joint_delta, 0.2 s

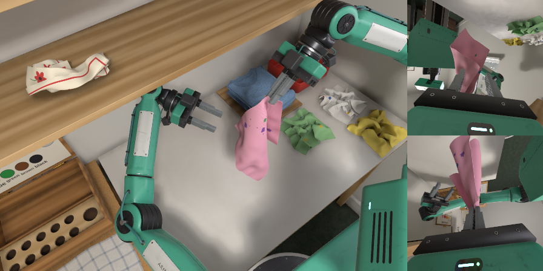R joints 119 46 -76 104 138 -75 -22, 458 -80 429, -3 71 -71, -100 -4 0, 3. L joints 81 15 -56 62 145 -109 -70, 577 11 283, -78 -57 -28, 59 -81 -1, 49. Torso joints 474. Base. Camera 134 279 938, 52 -26 -81, -53 -84 -7

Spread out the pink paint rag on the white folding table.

R500499500499500500500497 L513457497452508472487500 B500500500
